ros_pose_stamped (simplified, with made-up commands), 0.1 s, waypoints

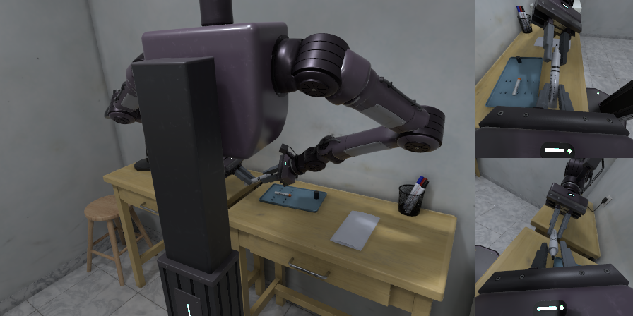R 380 63 149, 2 88 -47, 86 23 46, 25. L 380 130 124, 3 -85 -53, -100 1 -6, 17. Base. Camera -581 -426 656, 79 50 -37, 51 -86 -7
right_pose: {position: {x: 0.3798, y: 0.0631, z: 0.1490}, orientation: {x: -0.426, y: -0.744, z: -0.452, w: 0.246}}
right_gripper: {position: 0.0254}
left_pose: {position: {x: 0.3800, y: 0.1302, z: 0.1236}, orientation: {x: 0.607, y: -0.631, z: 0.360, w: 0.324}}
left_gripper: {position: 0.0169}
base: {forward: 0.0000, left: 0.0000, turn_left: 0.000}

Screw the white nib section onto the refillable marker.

right_pose: {position: {x: 0.3793, y: 0.0633, z: 0.1489}, orientation: {x: -0.428, y: -0.743, z: -0.452, w: 0.247}}
right_gripper: {position: 0.0000}
left_pose: {position: {x: 0.3808, y: 0.1306, z: 0.1237}, orientation: {x: 0.609, y: -0.629, z: 0.361, w: 0.322}}
left_gripper: {position: 0.0000}
base: {forward: 0.0002, left: -0.0002, turn_left: 0.000}
